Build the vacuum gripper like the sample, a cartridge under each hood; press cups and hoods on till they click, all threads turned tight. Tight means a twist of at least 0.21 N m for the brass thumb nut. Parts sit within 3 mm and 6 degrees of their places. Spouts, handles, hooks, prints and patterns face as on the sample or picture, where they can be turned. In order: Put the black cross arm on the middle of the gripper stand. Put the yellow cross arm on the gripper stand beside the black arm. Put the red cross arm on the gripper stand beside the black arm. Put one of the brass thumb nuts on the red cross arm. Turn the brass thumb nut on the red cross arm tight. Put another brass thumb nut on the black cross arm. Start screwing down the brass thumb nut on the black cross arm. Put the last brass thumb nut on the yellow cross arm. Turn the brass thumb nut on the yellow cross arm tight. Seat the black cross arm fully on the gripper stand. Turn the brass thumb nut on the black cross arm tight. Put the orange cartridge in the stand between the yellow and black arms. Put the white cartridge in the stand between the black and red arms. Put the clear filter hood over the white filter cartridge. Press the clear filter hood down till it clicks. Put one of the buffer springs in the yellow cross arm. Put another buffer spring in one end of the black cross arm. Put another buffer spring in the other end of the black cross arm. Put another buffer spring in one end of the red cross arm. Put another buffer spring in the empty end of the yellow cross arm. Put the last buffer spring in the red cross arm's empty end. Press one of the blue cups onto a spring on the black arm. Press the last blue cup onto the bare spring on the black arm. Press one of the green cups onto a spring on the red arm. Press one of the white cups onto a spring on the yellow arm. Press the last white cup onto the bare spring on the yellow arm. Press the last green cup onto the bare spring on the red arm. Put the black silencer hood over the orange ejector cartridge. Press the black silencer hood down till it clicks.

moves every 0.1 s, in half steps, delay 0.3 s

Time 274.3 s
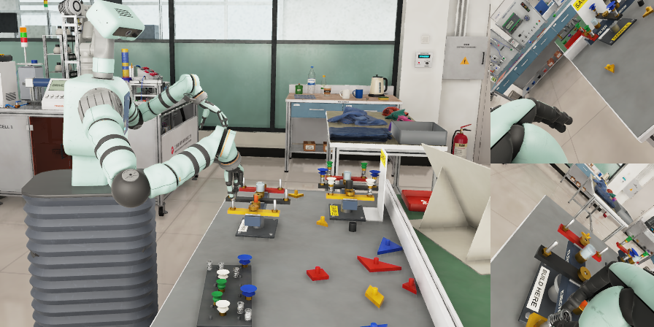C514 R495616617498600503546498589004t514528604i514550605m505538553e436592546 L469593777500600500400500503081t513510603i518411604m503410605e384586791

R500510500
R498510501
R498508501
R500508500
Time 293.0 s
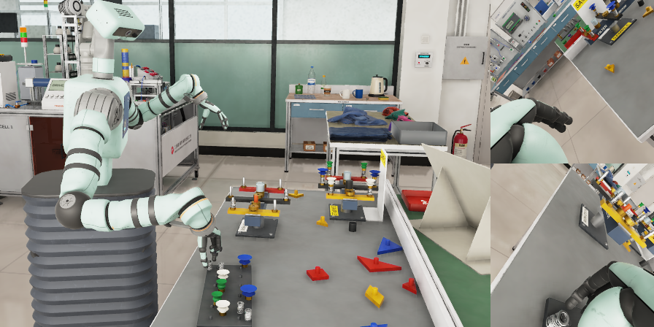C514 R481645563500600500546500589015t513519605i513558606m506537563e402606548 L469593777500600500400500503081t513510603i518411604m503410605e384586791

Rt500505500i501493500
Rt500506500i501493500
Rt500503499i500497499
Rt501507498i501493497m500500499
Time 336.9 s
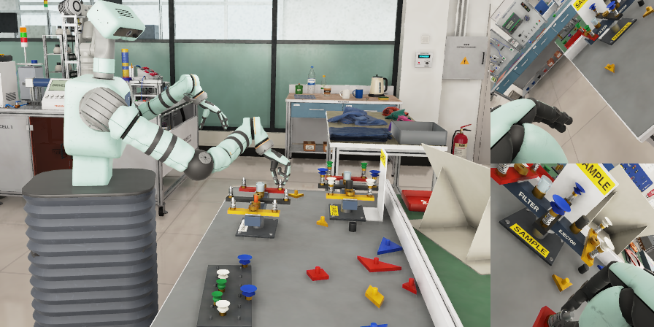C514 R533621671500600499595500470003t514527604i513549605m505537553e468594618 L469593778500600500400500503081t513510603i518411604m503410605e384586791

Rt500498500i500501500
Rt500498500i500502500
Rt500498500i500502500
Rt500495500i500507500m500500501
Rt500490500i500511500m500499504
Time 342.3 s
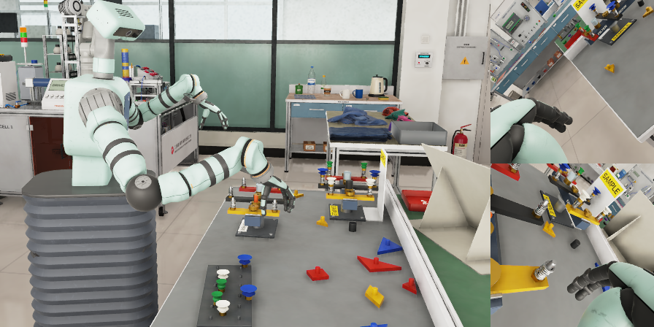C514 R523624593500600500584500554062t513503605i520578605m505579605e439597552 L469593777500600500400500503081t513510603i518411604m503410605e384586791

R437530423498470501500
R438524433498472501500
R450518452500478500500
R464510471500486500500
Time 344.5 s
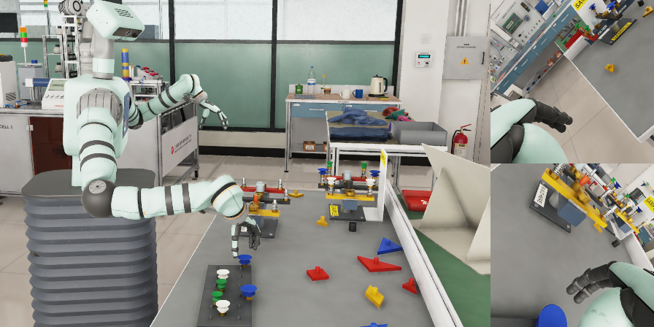C514 R504640568500600500561500579058t513504605i520575605m505574605e419598544 L469593777500600500400500503081t513510603i518411604m503410605e384586791

Rt500504500i500496500m500495500
Ri500495500m500495500
Rt500504500i500495500m500495500
Rt500504500i500495500m500495500
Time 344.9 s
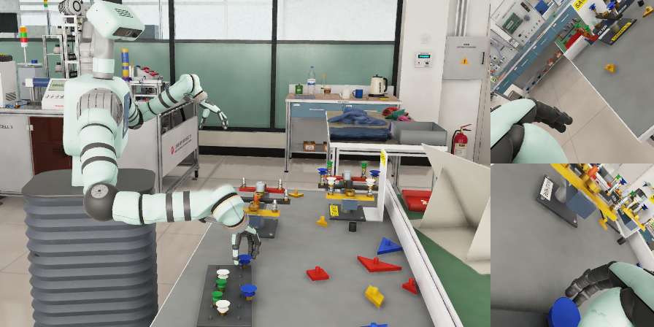C514 R504645568500600500561500580048t513508605i520570605m505567605e420600545 L469593777500600500400500503081t513510603i518411604m503410605e384586791

Rt500504500i500495500m500495500
Rt500504500i500495500m500495500
Rt500504500i500494500m500495500
Rt500505500i500494500m500495500
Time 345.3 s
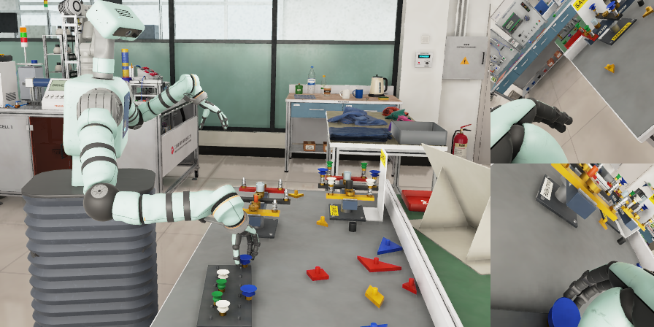C514 R504644568500600500561500580038t513512605i520564606m505562605e420600545 L469593777500600500400500503081t513510603i518411604m503410605e384586791

R498494499t500505500i500494500m500495500
R498478499t500505500i500494500m500495500
R497458503t500501500i500499500m500499500e499486490
R486434517500498500500t500508499i500497499m500497499e492478481
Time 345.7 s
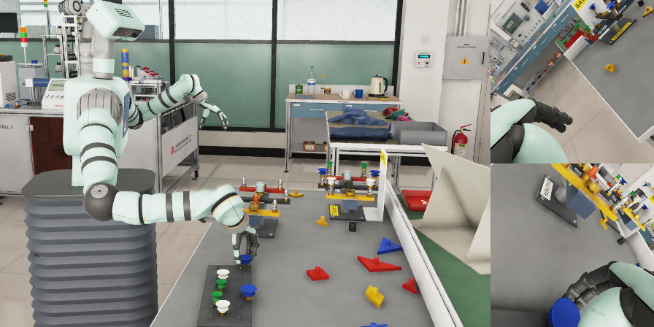C514 R504644568500600500561500580029t513516605i520559606m505556605e420600545 L469593777500600500400500503081t513510603i518411604m503410605e384586791

R474416531499496498500t501514497i499494498m500495498
R463420551501496498500t502519495i499492497m500493496
R456432568501494498500t502517496
R453444581501494498500t501516496i499491498m499491497
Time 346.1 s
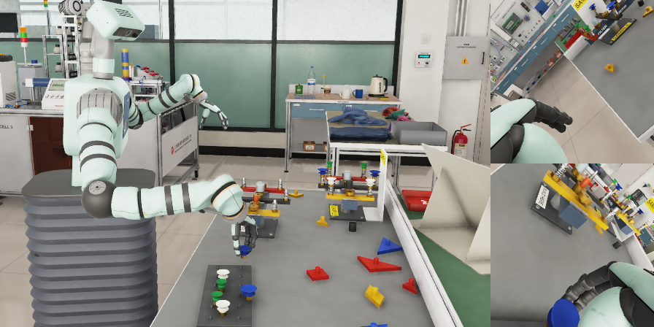C514 R502634570501600500560500580025t513518605i520556606m505554606e418594541 L469593777500600500400500503081t513510603i518411604m503410605e384586791

R457452586503494497500i499491498m499491497e496490495
R460458589503494497500e508496500
R464462594503494497500e522496504
R471466597503494497500e538500509
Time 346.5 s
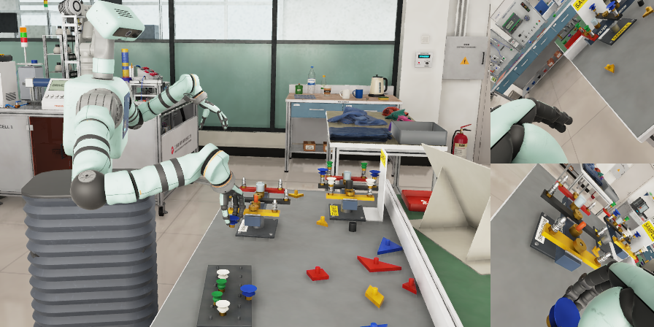C514 R493620585503600500557498582020t513522604i520554605m505553605e415589537 L469593777500600500400500503081t513510603i518411604m503410605e384586791

R476468601501494498500e555502517
R483474603501494498500e571508527
R492476605503494497500e580512538
R503480606503494497500e588518551
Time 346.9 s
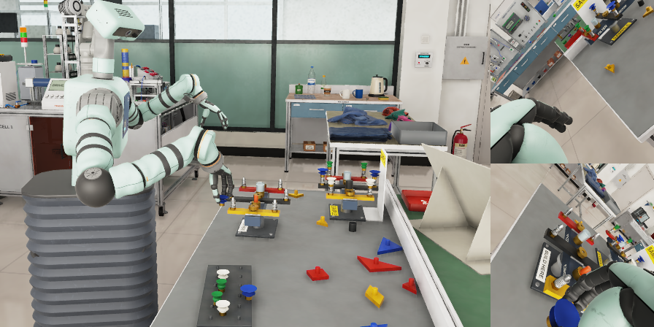C514 R486612606506600501553496585018t513522604i520553605m505552605e423589539 L469593777500600500400500503081t513510603i518411604m503410605e384586791

R510484603503494497500e589520565
R520490601503494497500e583522575
R526494593501494498500e572522579
R524502566501496498500e548520561
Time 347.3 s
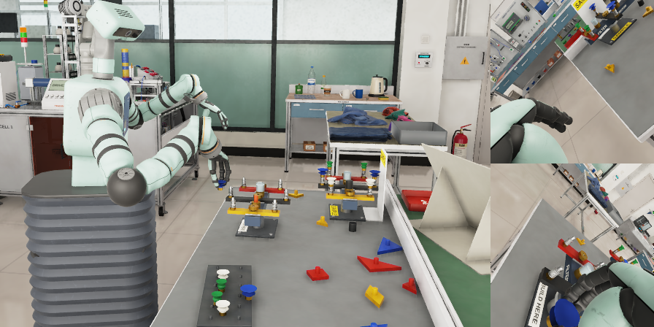C514 R485609626507600501550495586017t513523604i520553605m505552605e437591546 L469593777500600500400500503081t513510603i518411604m503410605e384586791

R516508539
R507506517
hold
hold
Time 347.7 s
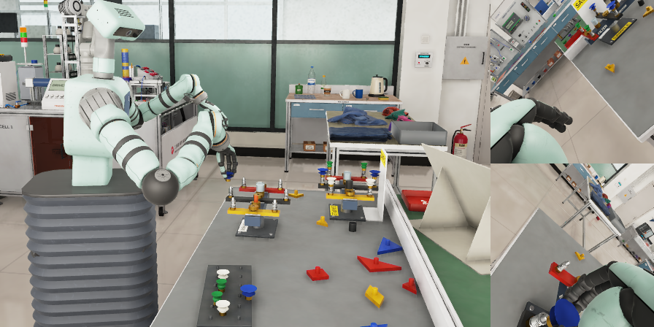C514 R491608645509600502547494588016t513523604i520553605m505552605e452595561 L469593778500600500400500503081t513510603i518411604m503410605e384586791

hold
hold
hold
R499496498
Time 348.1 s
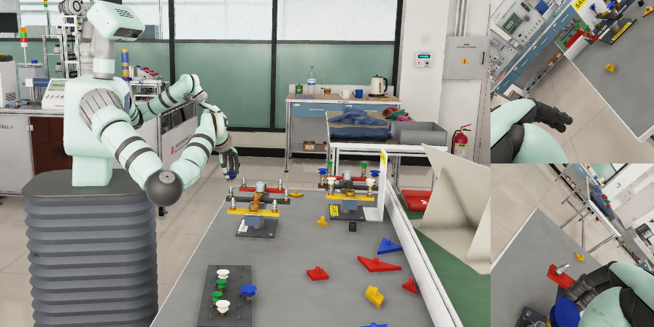C514 R492609647509600502547494588018t512522604i520554605m505552605e453596563 L469593777500600500400500503081t513510603i518411604m503410605e384586791

hold
hold
hold
R499500498
R499504498496500499500
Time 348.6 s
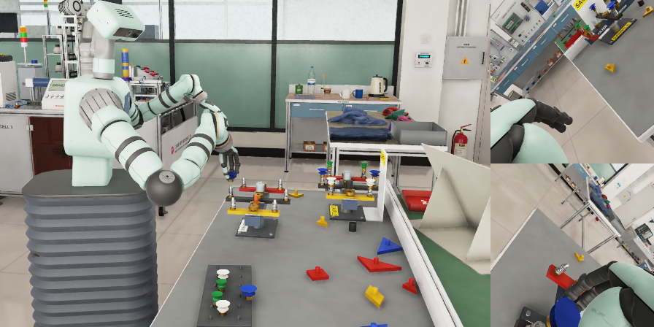C514 R492609647509600503547494588019t512521604i520554605m505552605e453596563 L469593778500600500400500503081t513510603i518411604m503410605e384586791

R498506499
R498506499498500499500
R498508499498500501500
R499508498
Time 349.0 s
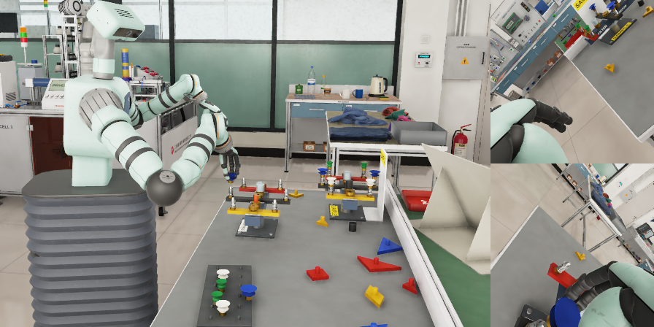C514 R492610647509600501547495588020t512521604i520554605m505552605e453596563 L469593778500600500400500503081t513510603i518411604m503410605e384586791

R499508498
R498510499
R497508497
R499506496
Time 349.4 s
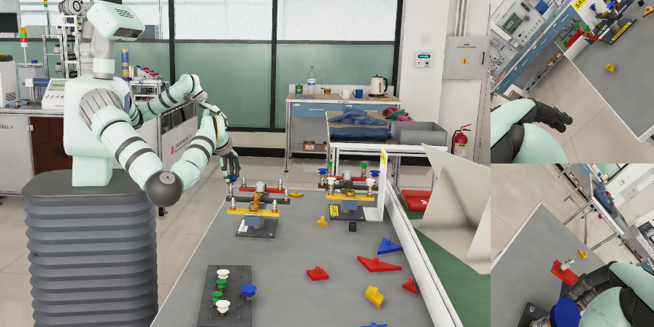C514 R492613647509600500547496588020t512521604i520554605m505552605e452597564 L469593778500600500400500503081t513510603i518411604m503410605e384586791

R499504498
hold
hold
R498504499t503523493i498488496m500490495
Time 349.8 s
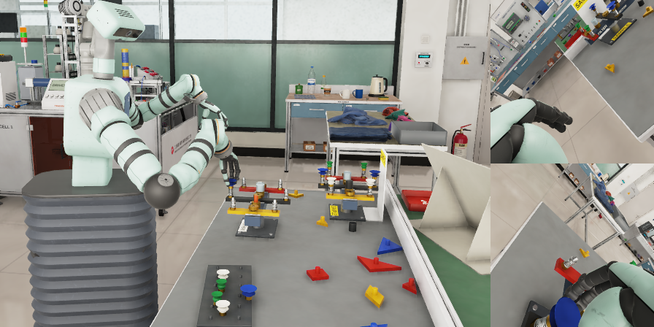C514 R492615647509600500547496588020t512521604i520554605m505552605e451598564 L469593778500600500400500503081t513510603i518411604m503410605e384586791

R498508499t504525491i497486495m500488494
R498512499t504526491m500488495
R498516499
R499520498t503526491i498488496
R499524498
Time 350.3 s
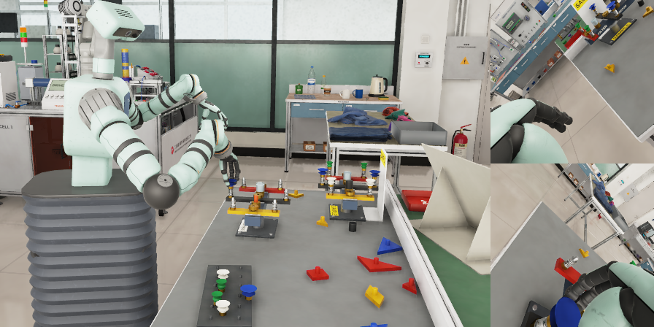C514 R492615647510600500547495588019t512521604i520553605m505552604e451599564 L469593778500600500400500503081t513510603i518411604m503410605e384586791

hold
hold
hold
R499510496t502513497i499494499m500494498
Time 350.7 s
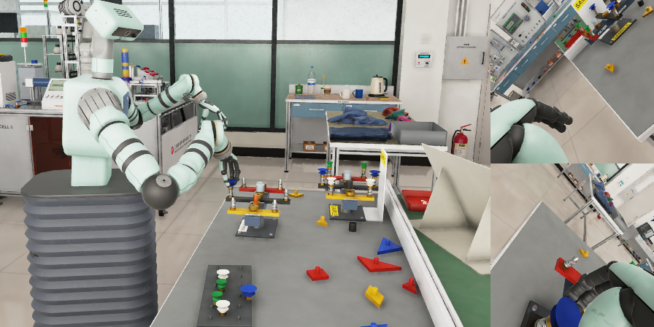C514 R492615647510599500547495588019t512521604i520553604m505552604e451599564 L469593778500600500400500503081t513510603i518411604m503410605e384586791

R499500496t500501500i500500501m500499500
R499498498t500499500i500501500m500501500
Rt500499500m500502500
Rt500499500i500502500m500503500
R497496497t500498500i500502500m500504500
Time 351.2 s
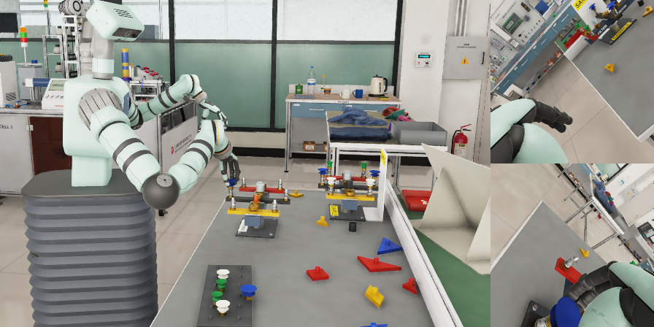C514 R492615647509600500547496588020t512520604i520554605m505552605e451598564 L469593778500600500400500503081t513510603i518411604m503410605e384586791

R498480499t500492500i500510500m500513500
R500462492t500487500i500517500m500520500e514482498
R502456460500506500500t500482500i499524499m501526498e498472473
R505462425501512502500m501518499e475466445
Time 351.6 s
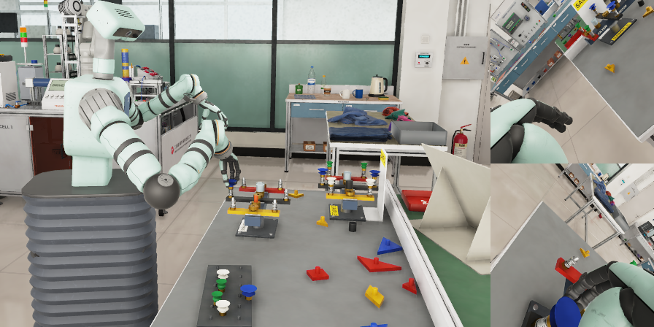C514 R492615647509600500547496588027t512517604i520558605m505556605e452597563 L469593778500600500400500503081t513510603i518411604m503410605e384586791

R507480406502516501500t501492500i500508500m501507500e453472435
R511498397502516501500t501498500i500499500m500499501e437482435
R512508394501516502500e431486444
R513510396501516502500t500501500e431486452
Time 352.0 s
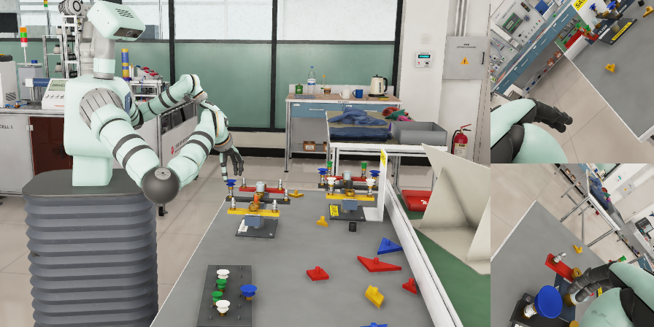C514 R493607636508600500552496585068t512500604i519581605m505581604e447591553 L469593778500600500400500503081t513510603i518411604m503410605e384586791

R511514398501516502500e433488459
R509516399499516502500e436492467
R511518397499516502500e440494474
R511520397501516502500e447498483
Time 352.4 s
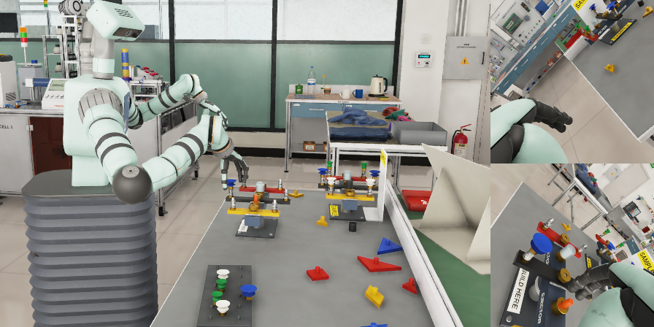C514 R496609613507600501562495578067t513500604i520579605m505579605e431588542 L469593777500600500400500503081t513510603i518411604m503410605e384586791

R511522398501518502500e452500487
R511522398499518502500e462500491
R509522399499516502500e469502495
R510524401499516502500e474506497
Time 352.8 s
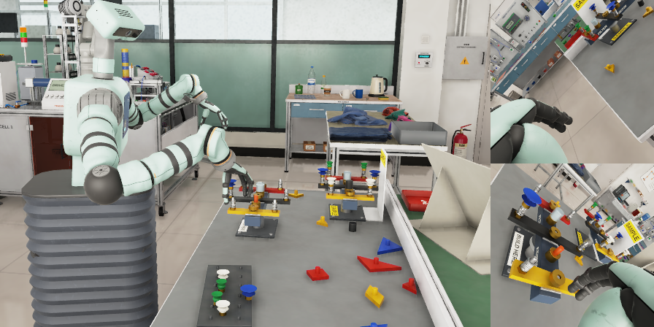C514 R499613591505600501571496570066t513500604i520579605m505579605e419587537 L469593777500600500400500503081t513510603i518411604m503410605e384586791

R512524400499516502500e481506499
R512526400499516502500
R510528401499516502500
R510530401499516502500
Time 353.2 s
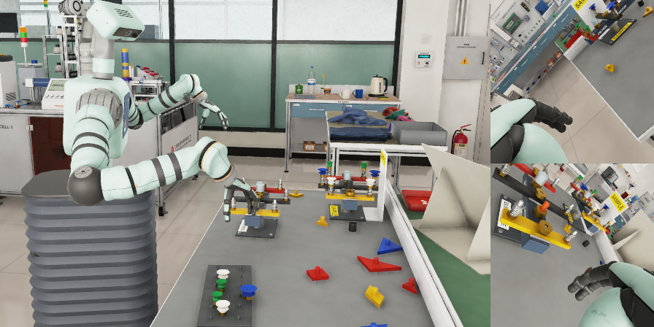C514 R501618568503600500579497561066t513500604i520579605m505579605e413588536 L469593777500600500400500503081t513510603i518411604m503410605e384586791

R510530401499518502500
R510530403498518501500
R510532407498516501500
R510534416499514502500
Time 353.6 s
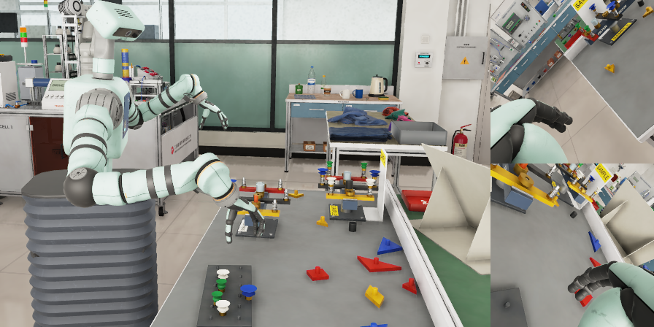C514 R504625546501600501586499551066t513500604i520579605m505579605e413589537 L469593777500600500400500503081t513510603i518411604m503410605e384586791

R507530441499510502500
R505522467498508501500
R500510485
hold
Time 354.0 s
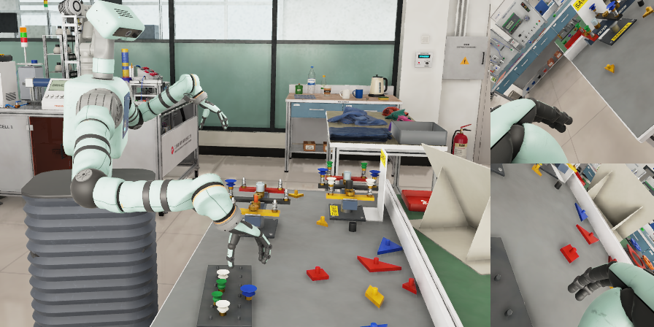C514 R506631528500600501591499542066t513500604i520579605m505579605e416589538 L469593777500600500400500503081t513510603i518411604m503410605e384586791

R499498502
hold
hold
R498498501
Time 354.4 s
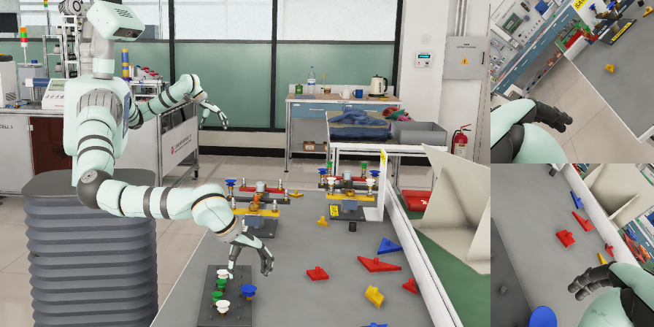C514 R506634523500600500592500538066t513500604i520579605m505579605e418590538 L469593777500600500400500503081t513510603i518411604m503410605e384586791

hold
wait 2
R499510502t500506500i500493500m500495500
R499524504
R499530504i500493500m500495500
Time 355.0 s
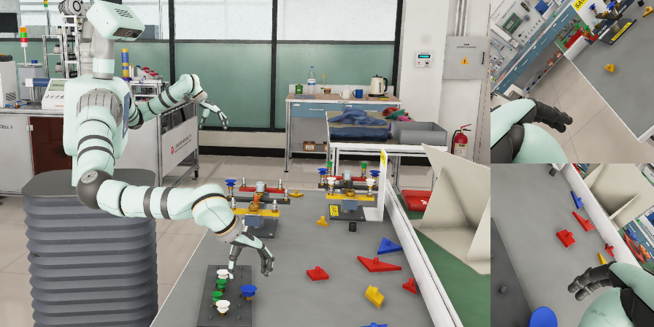C514 R506634523500600500592500538066t513500604i520579605m505579605e418590539 L469593777500600500400500503081t513510603i518411604m503410605e384586791

R499532502t500505500i500494500m500495500
R498528501t500505500i500494500m500495500
R498520501t500505500i500494500m500495500
Rt500505500i500495500m500495500
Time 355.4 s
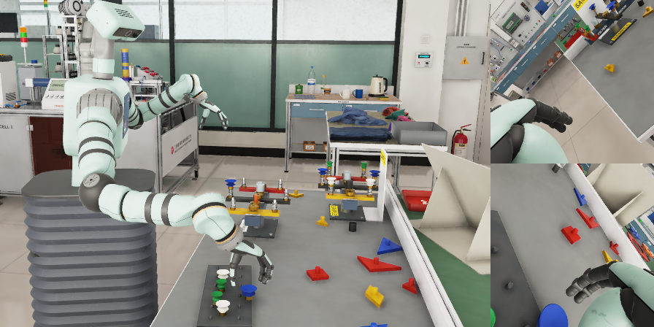C514 R507641524500600500592500538054t513506604i520571605m505573605e419593541 L469593777500600500400500503081t513510603i518411604m503410605e384586791

R498500501t500505500i500496500m500495500
Ri500496500m500495500
Rt500504500i500496500m500495500
Rt500504500i500496500m500495500
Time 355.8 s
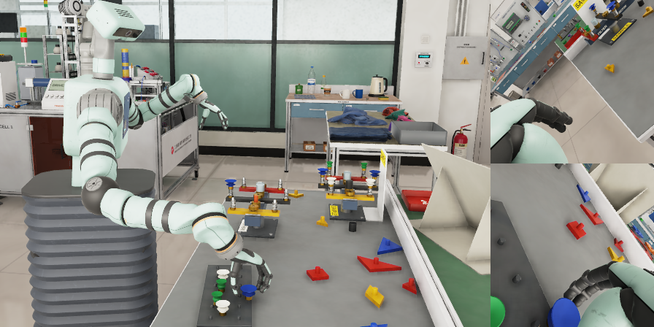C514 R507644524500600500592500538042t513512604i520564605m505567605e420595542 L469593777500600500400500503081t513510603i518411604m503410605e384586791

Rt500504500i500497500m500495500
Rt500504500i500496500m500495500
Rt500504500m500495500
Rt500504500i500497500m500495500
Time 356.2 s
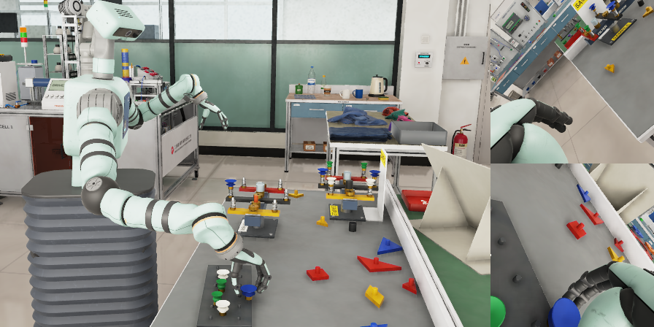C514 R507645524500600500592500538032t513516604i520560605m505562605e420595542 L469593777500600500400500503081t513510603i518411604m503410605e384586791

R498492501t500499500i500502500m500495500
R498476501m500495500e499498498
R499458504m500497500
R504442528t500508499i500497500m500498499
